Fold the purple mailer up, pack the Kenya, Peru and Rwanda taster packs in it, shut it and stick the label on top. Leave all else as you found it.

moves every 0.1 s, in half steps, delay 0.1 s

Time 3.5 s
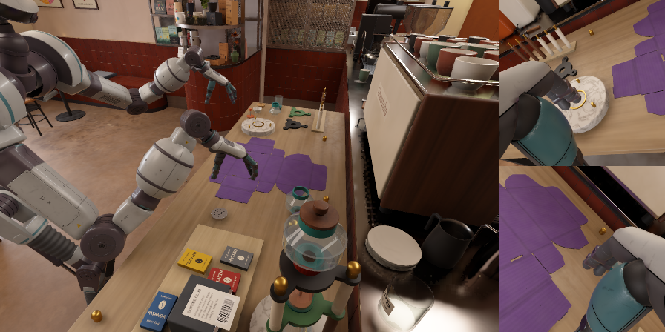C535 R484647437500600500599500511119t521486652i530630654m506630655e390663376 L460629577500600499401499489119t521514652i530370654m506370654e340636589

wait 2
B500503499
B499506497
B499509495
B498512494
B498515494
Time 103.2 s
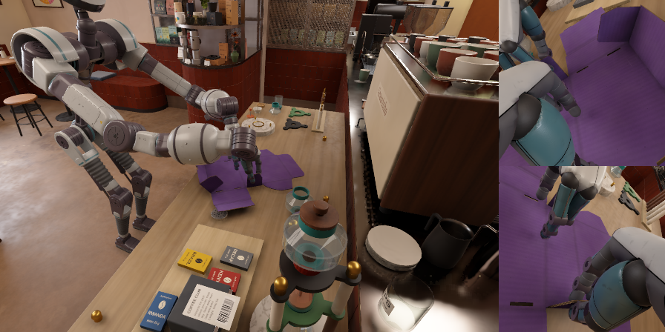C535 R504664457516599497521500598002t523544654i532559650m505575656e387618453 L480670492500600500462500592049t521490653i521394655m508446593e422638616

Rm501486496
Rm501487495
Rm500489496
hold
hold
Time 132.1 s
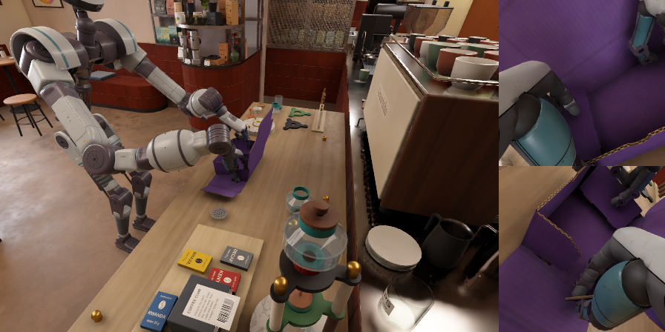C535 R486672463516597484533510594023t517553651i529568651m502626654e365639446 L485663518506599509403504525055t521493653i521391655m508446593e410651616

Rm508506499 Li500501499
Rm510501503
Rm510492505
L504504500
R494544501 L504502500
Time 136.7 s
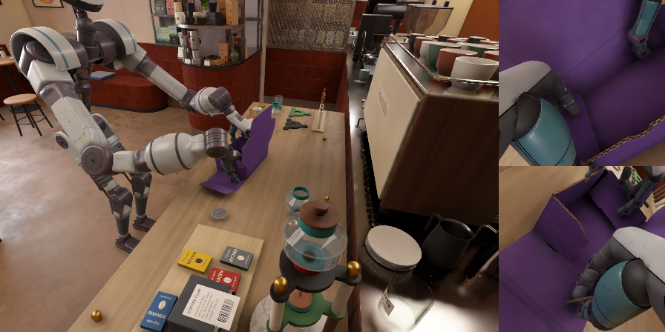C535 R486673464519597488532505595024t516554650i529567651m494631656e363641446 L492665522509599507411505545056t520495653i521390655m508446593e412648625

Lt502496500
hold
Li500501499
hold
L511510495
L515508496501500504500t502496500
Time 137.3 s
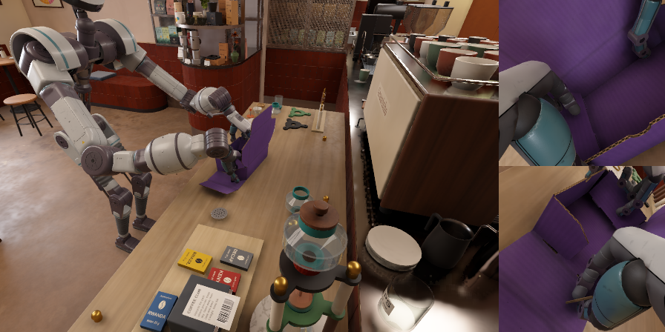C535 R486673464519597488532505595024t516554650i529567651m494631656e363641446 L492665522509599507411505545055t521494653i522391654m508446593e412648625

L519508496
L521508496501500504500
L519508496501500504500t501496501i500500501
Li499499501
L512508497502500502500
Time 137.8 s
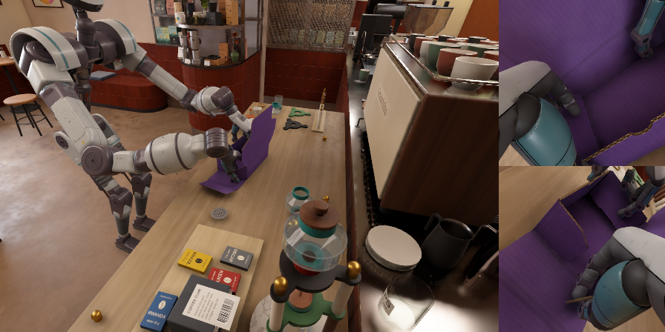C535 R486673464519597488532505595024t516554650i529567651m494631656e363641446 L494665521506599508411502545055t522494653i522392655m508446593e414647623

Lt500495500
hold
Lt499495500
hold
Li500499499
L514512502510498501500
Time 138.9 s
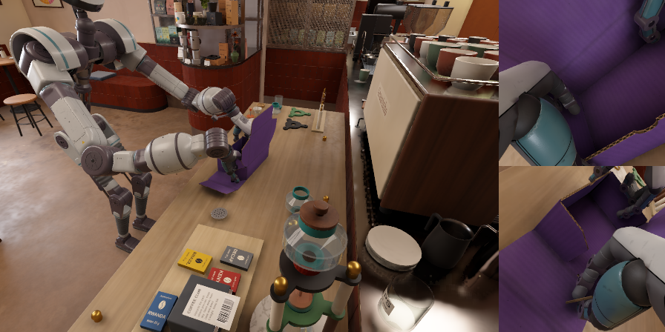C535 R486673464519597488532505595024t516554650i529567651m493631656e364641446 L496667524504597523409494541055t522493653i522390654m508446593e417644618

Lt498496500
Li499501501
Lt498496500
hold
Li499501500
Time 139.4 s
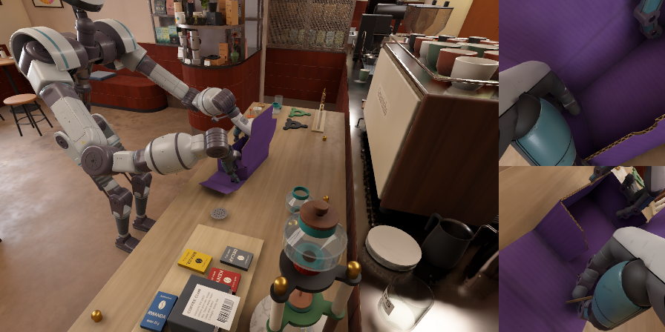C535 R486673464519597488532505595024t516554650i529567651m493631656e364641446 L496667524504597525408494540055t521493653i521390655m508446593e418643618

L509508505496498500500
L509500507486500496500
L511494511478498495500
L510496513478494499500i500501500
L511504511483492504500t499498499i500501499
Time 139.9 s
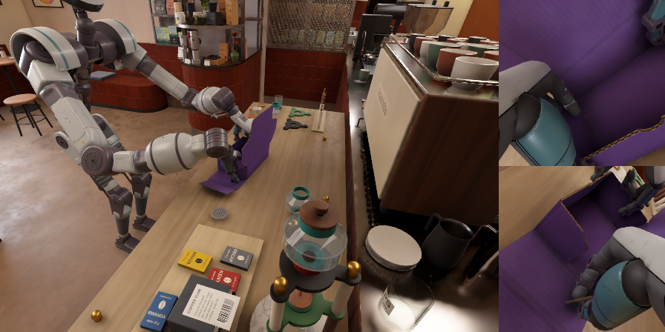C535 R486673464519597488532505595024t516554650i529567651m493631656e363641446 L496665525506599511408501539053t520491653i522391655m508446593e415647623

L513514508491492505500
L513520506i498501499
L511526505501494504500t500499500
L509532505
L509540505t501499501i497499500e498504504
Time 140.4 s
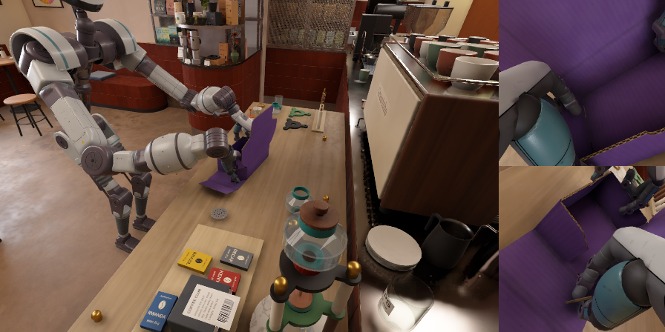C535 R486673464519597488532505594024t516554650i529567651m493631656e364640447 L497666525505600508407501536053t520492652i523392654m508446593e413648623

L509550505i496499500
L509558507t502499501
L509562507503496506500i496498500
Li496497500
hold
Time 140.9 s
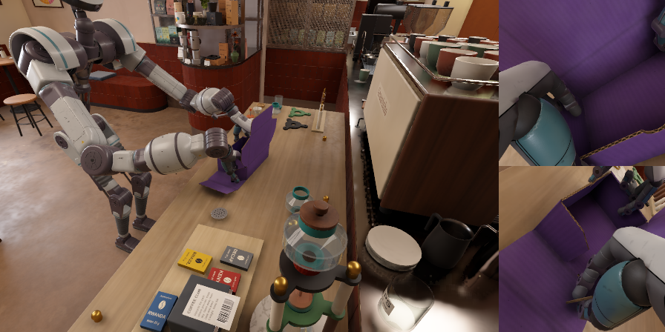C535 R486673464519597488533505594024t516554650i529567651m493631656e364640447 L497667525509599508407505536054t521494653i522394655m509445592e412648625

Lt502498500i496495499
Li495495499
Li495494499
Rm511495500 Lm500501502
Rt505491502i504509503m516497498 Li495493499m500502502
R501552492t505490503i504511504m516494499 L509556507498496516500t502497500i494493498
R499544492m513490500 L507554505489496521500i494492498m499502502
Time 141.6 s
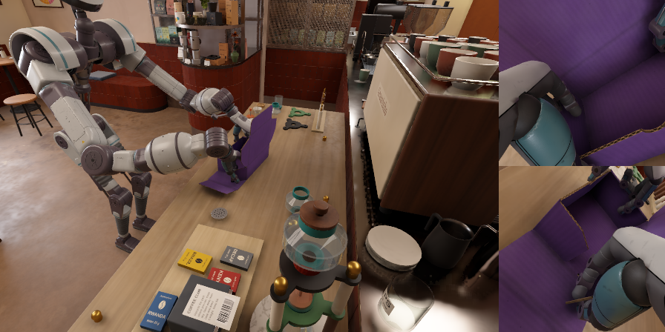C535 R486673463518597486534507594031t519549652i531568651m500633653e364640447 L497667525509599507407506537054t521494653i522394655m509446592e412649625

R497536496t502493502i503511504m509485502 L506554503483496524500
R499530496m507484502 L504554500483496526500t502497501i496492499
R500524496m506484502 L502554498483496526500i497492499
R503518494m504484502 L500554496483498526500t502496501
R503512494491498509500t500499500m503485502 L500556496489498523500
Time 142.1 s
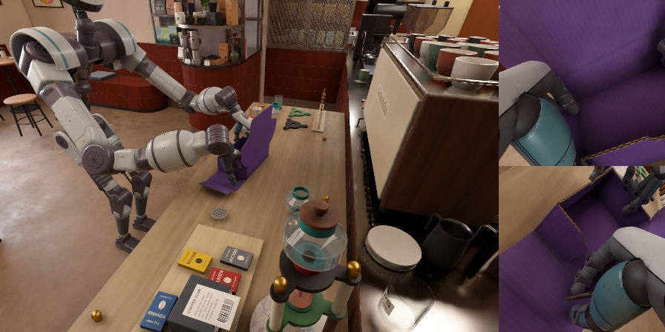C535 R485672463514598483533511594035t521542653i533576654m508620654e365639446 L497666524499599489407503536057t521494654i519386654m508447593e410651627

R505506495m501486501 Li499499499m500500501
R507506495t501499500m501487501 Lt502495500i499500499m500499501
R506506497t501499500m500489500 Li500501500
R509490505502504500500m500489500 Lt503495500i500501500m500498501
R512470516506510499500t500499500m500489500 Li500501500
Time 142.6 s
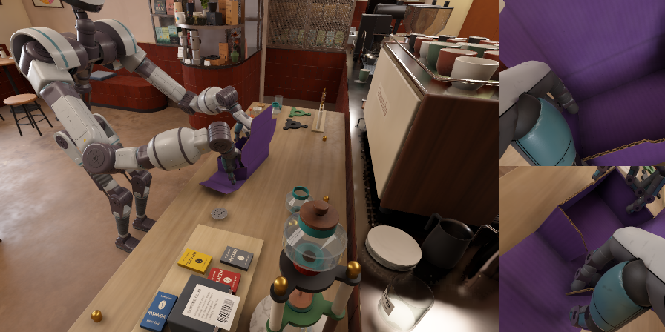C535 R485670463513597481533514593029t522541653i534579655m509602655e366638446 L497666524499599488406504535057t521494653i519388654m508447593e409652627

R515452522510514497500t500499500m500489500 Lt503494500i501502500
R515446526513518496500t500499500m500489500 Lm500498502
R513440526517522496500t500492500i500503500m500490500 Li501502501
R507440523519526496500t500489500i500507500m500494500 Li501502501
R491452507520538500500m500498500 Lt504494500
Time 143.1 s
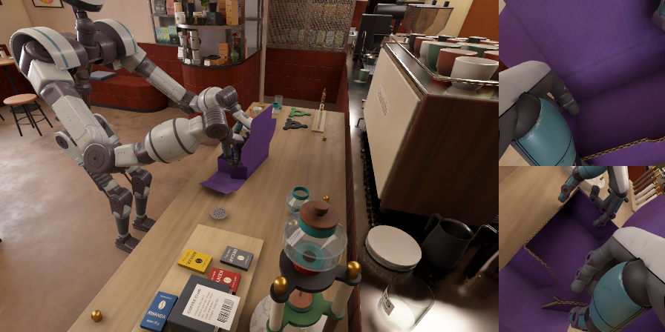C535 R486653470514599490549501587029t521535653i534582655m509587655e366638447 L497666524500599488406504535055t521494653i521390655m508446592e409652627

R473468493524550503500
R460482479526556505500 Lm500498503
R455486474525558507500
R455490474525558509500
R457490477525558507500
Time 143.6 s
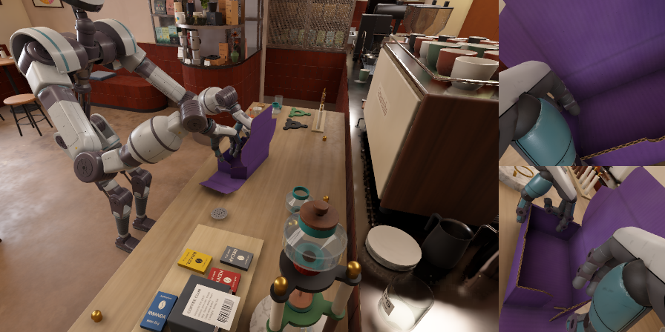C535 R474644467509599506584489554036t521530653i534586655m509587655e353648445 L496666524500599488406504535055t521493653i521391655m508446593e409652627

R464492479521550507500
R472496482515540506500
R487502488509522505500
hold
hold
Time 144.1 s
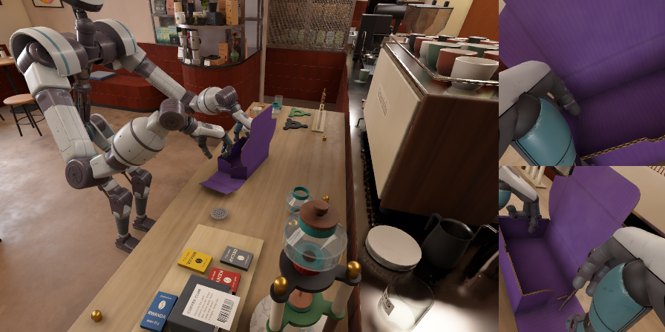C535 R467641465509598515596487526036t521530653i534586655m509587655e345654445 L496666524500599488406504535055t521493653i521391655m508445593e409652627

R510510497500500502500 Lm500499503
Lt503494501
hold
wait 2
R513514496
R515516496
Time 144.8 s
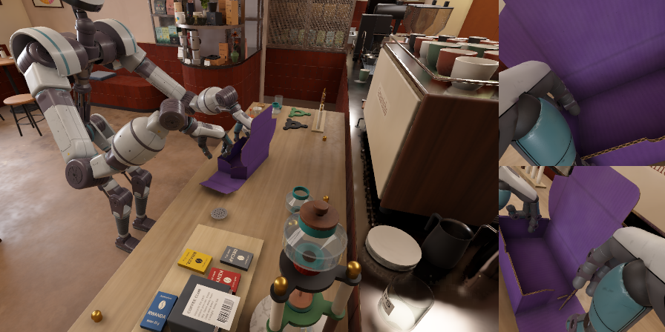C535 R467641465509598515596487526036t521530653i534586655m509587655e345654445 L496666524500599488406504535054t521493653i521391655m508446593e409652627

R517518496 Lt503495500
Re503504508
R512512497
hold
hold
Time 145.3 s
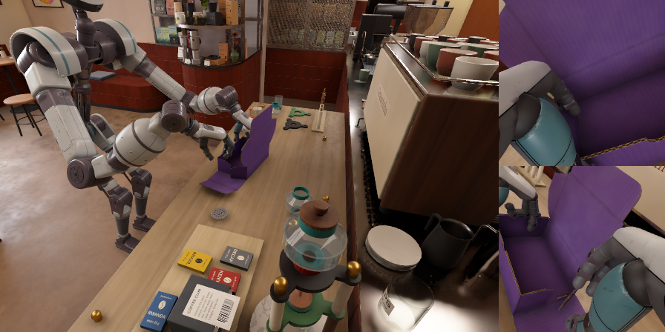C535 R468643464509598515596487526036t521530653i534586655m509587655e345654447 L496666524500599488406504535054t521493653i521391655m509446593e409652627

Lm500499502
Ri500501500
Rt500496501i499506501m500496498
Rt500484502i496519503m498481485
Rt500470501i492532501m498468462
Rt501467499i494535497m500472450
Rt500471496i493525495m501489459
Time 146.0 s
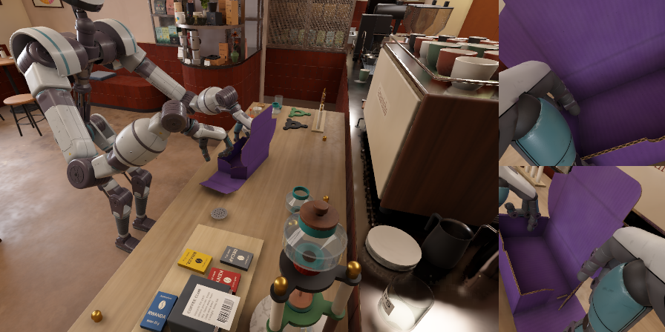C535 R468643465509598515596487526063t521503655i528617657m507556619e345654447 L496666524500599488406504535055t521493653i521391655m509446593e409652627

Ri494512496m501498474
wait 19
Lm500500503
hold
hold
hold
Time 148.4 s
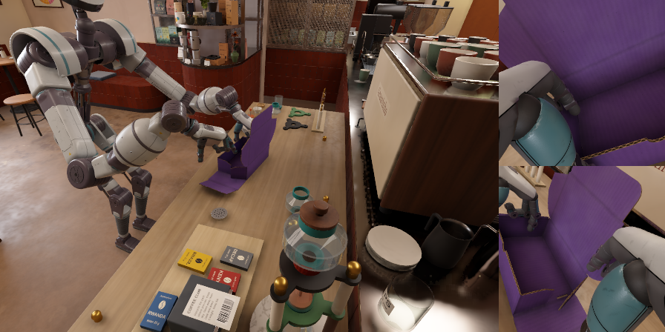C535 R468643464509598515596487526084t521487651i522629653m508554593e345654447 L496666524500599488407504535054t521493653i521391655m509446593e409652627

Lm500499502
hold
R508508497 Lm500498502
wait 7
Lt503494501
hold
hold
hold
hold
Lt503495500
hold
hold
Lm500499502
hold
hold
hold
hold
Lm499499501
Lt502495500
hold
Lm500499502
hold
hold
hold
hold
Lm501499502
hold
hold
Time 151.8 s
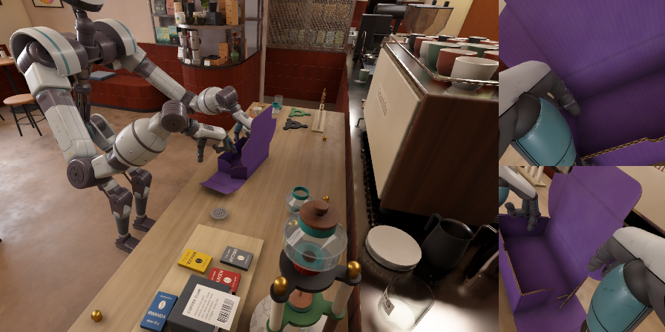C535 R468643464509598515596487526084t521487651i522629653m508554593e345654447 L496666524500599488406504535055t521493653i521391655m508445593e409652627

Lt502495500
hold
Lm500500502
hold
hold
hold
Lm499499502
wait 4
Lm500499502
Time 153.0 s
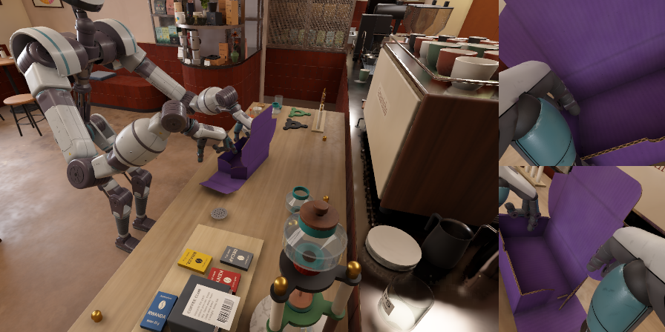C535 R468643464509598515596487526084t521487651i522629653m508554593e345654447 L496666524500599488406504535054t521493654i521391655m509446593e409652627

hold
hold
hold
hold
hold
Lt502494501
hold
Lm501499502
hold
hold
hold
Lm500499501
hold
Lt502495500
Lm499499501
hold
hold
Lm500499502
hold
hold
hold
hold
Lt502495500
Lm500500502
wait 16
Lm500499501
Lt502494500
hold
hold
hold
hold
hold
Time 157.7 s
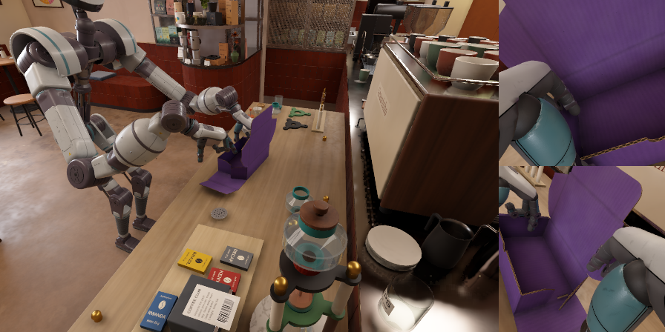C535 R468643464509598515596487526084t521487651i522629653m508554593e345654447 L497666524500599488406504535054t521493654i521391655m508446593e409652627

hold
hold
hold
hold
Lm500500502
hold
hold
hold
hold
Lt501495501
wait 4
R528514503494486499500t500509502i500491502
R549520510486470496500t500512502i500487502
R570524517480456496500t500515502i500485502 Lt502495500m501499501
R580528522476450495500t500513500i500488500
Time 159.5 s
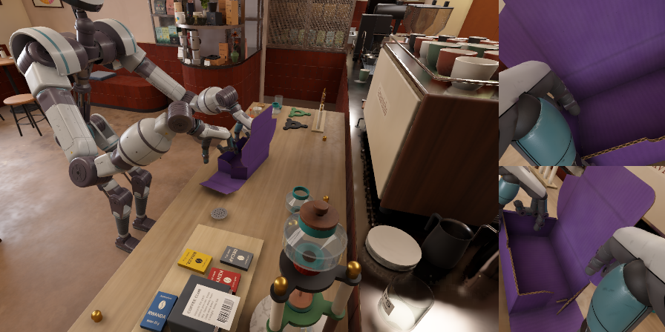C535 R475645466509599509589488544067t521498653i522617655m508554593e351650446 L496666524499599488406504535054t521493654i521391655m509446593e409652627

R584530524474446495500t500503500i500496500m500500499
R584532524474444495500t501515501i501484501m500500497
R576538519477448493500t500501500i500499500m501500500 Lt502495500m500500501
R566550518481456494500t500503500i500498500
R543564513488474497500t501514499i501487499m500500498 Lm499500501
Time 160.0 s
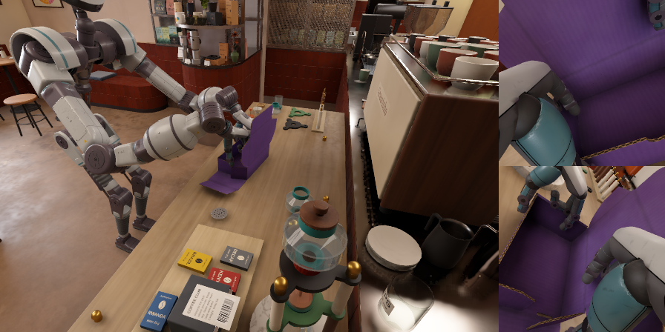C535 R492652472514599493560497580052t522508654i522607655m509554593e369638449 L497666523500599488407504536055t521493653i521391655m509446593e409652627

R521568509t500499499i500502499m500500501
R504562519498496500500 Lt502495500
R500548534496494498500i499511500
R504528551495490495500
R511518558493486493500
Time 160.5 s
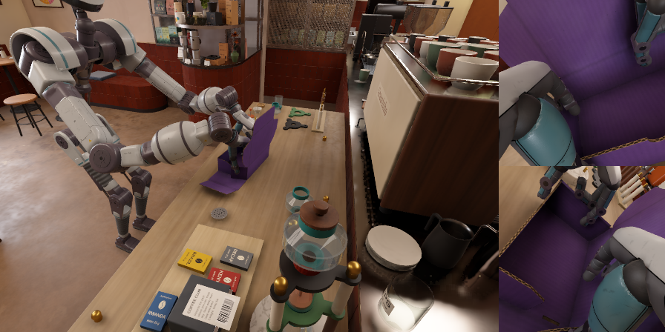C535 R493663479518598490553499585054t522507653i522609655m509554593e368642453 L497666524500599488406504535055t522493653i521391655m508446593e409652627

R523510557493484493500
R534512549493484493500
R542510535493486495500
R546512522493488495500t500501501
R543510511494490497500
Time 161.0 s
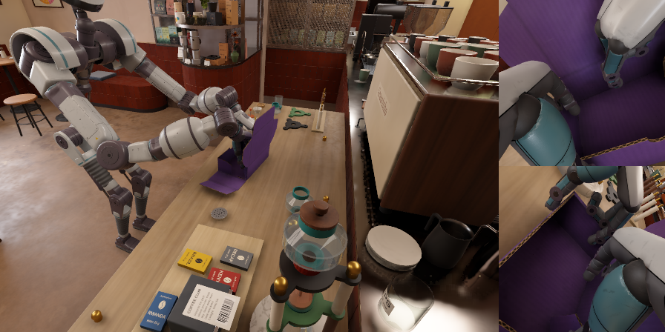C535 R500664490525596486542502591055t522506653i522609655m509554593e374640458 L497666524500599488406504535055t522493653i521391655m508446593e409652627

R538510503496492498500
R528510499498494498500t499502500 L500558498502498518500
R523510497500494500500 L500558498500496518500t501495500
R521510495500490500500 L500558496500492518500
R523508495500488500500t496503500 L501558494502488518500
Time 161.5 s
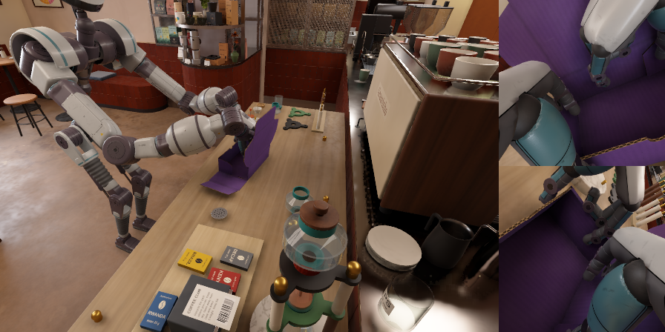C535 R505664491528595486536504593055t525506654i522609655m509554593e378636460 L497666523500599487405504532054t521493653i521391655m508445593e409652626

R525510497500486500500t494503500 L501558494502486518500m501500501
R527508497500484500500 L501558494500484518500
R527508497500484502500t495503500 L500558496500486518500
R524508499500486502500t495502499 L500558496500486518500
R522508499500488500500 L500558498500488518500
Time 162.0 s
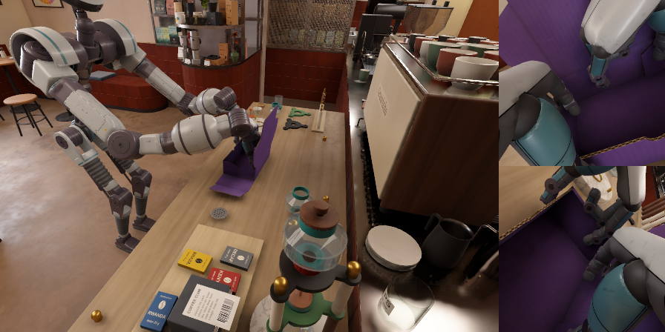C535 R510664491529595489523504597054t522507653i522609655m509554593e384631463 L497666522501599487402504520054t521492653i521391655m509445593e408653622

R516508500500490500500t495501499 L500558498500490518500t501497501m500501500
R512508497
R508508497502498502500
R493504491503504504500 Lt502497500
R474500481505510507500
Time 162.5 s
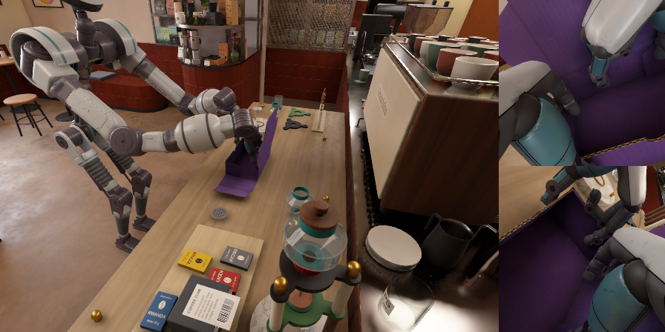C535 R510664491529595491522503598053t519508653i522609655m509554593e385630463 L498665521501599488402503517054t521492654i521391655m509445593e408653620

R466492464507514509500
R470484450509516509500t499500500 Lt502497500m500501499
R485468446509514509500t502499501
R496460449507514511500t504499501 Lt502498500
R507458457505512509500
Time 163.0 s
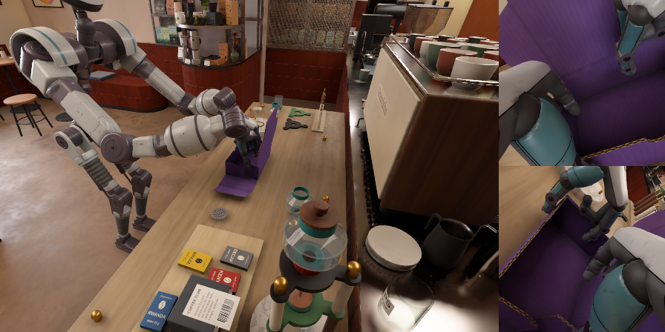C535 R502656480521598493534499594054t519507653i522609655m509554593e379631455 L498665522501599488402503517054t521493653i521391655m508445593e408653621

R510466465503510506500 L496558500m500502499
R511482479
hold
hold
R506510499500500502500
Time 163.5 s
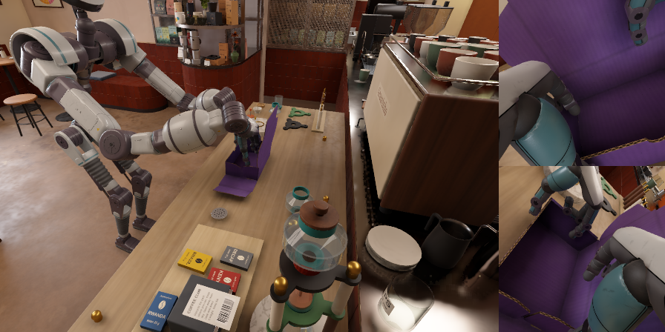C535 R503650475518598494538499593054t521507654i522609655m509554593e381627453 L498665522501599488401503517054t522493653i521391655m508446593e408653620

hold
R499506492504506502500 Lt501502500i500496500
R486502480509520505500 Lt501504500i500495500
R470500466517534510500 Lt501504500
R457498452523546513500 Lt500503500m501501499
R450498447527552513500
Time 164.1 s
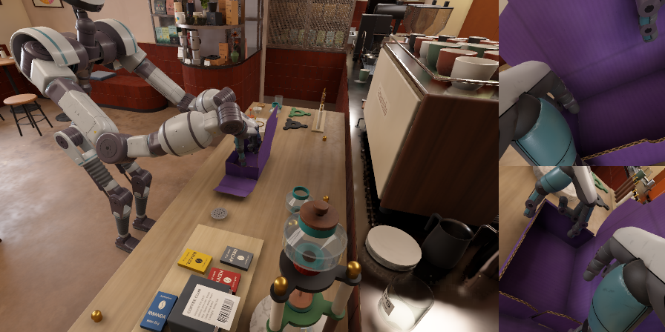C535 R497649471513599499553494585054t521507654i522609655m509554593e373633449 L498665522501599488401503517060t522497653i521386655m508446593e408653620

R446498445527554513500 Lt499501500
R446502447527554513500
R444506445527556513500 Lm500501498
R441518442527556513500e419554488
R437524440527554513500
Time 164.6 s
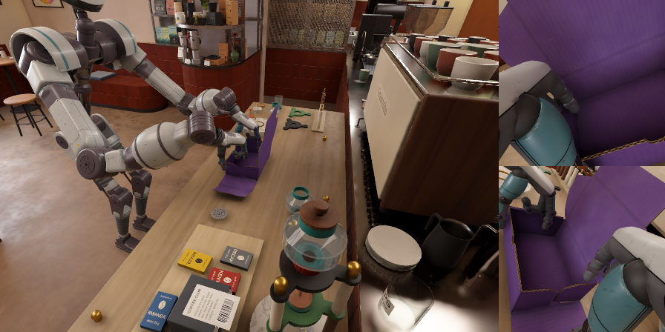C535 R480648457506598520589486543054t521507654i522609655m509554593e354645443 L498665521501599488402503517062t522498653i521386655m509446593e408653620

R437532438525554513500
R435534438525556513500
R433536439525556513500 Lm500501499
R433536439525554513500
R439544442523550513500
